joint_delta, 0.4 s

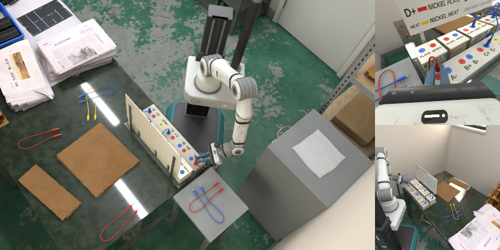R joints -23 49 118 -75 63 165, 525 -11 100, 23 -83 -50, -96 -26 0, 11. Torso joints 506. Base. Camera 1343 -178 1888, -50 4 -87, -9 99 10

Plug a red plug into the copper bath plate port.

R489486510508503496489
